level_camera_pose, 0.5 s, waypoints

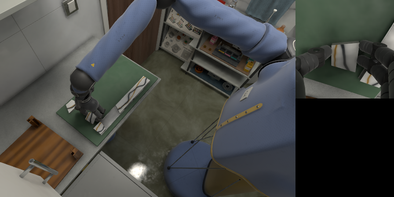R -221 951 430, 1 100 0, 96 -1 -27, 47, tips 0 -35 177, 15 35 178, -15 34 178. Base. Camera 985, 7 87 49, 100 -8 0
R445738357501600500596499473047t500500500i500500500m500500500 B500500500

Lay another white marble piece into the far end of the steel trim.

R445735357501600500596499472029t500522493i500482496m500483496
